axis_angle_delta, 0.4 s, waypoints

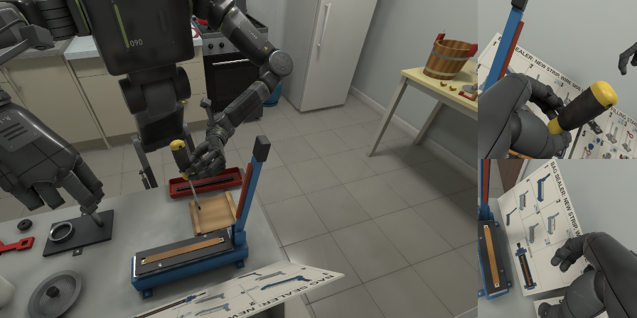R 553 -268 390, -16 -9 -98, 85 50 -18, 52, tips 15 13 124, 24 80 125, 6 81 125, -10 40 66, -22 39 60. L 457 -70 243, 25 -96 -15, -94 -20 -29, 18, tips 15 -30 124, 24 -63 125, 6 -64 125, -10 -43 56, -22 -42 51. Base. Camera 877 -176 659, -63 38 -68, 52 85 -1

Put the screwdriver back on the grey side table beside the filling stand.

right position: 0.2 -5.7 1.0; rotation: -0.01 -0.01 1.00 32.7; gripper: 5.2; thumb: 0.0 0.0 0.0; index: 0.0 0.0 0.0; middle: 0.0 0.1 0.0; ring: 0.0 0.0 0.0; little: 0.0 0.0 0.0
left position: -4.6 -2.8 -2.8; rotation: 0.53 -0.27 -0.80 25.1; gripper: 0.3; thumb: 0.0 -1.7 -0.6; index: -0.1 0.7 -0.2; middle: -0.1 0.9 -0.3; ring: 0.0 0.1 0.0; little: 0.1 0.0 0.0
base: 0.0 0.0 0.0
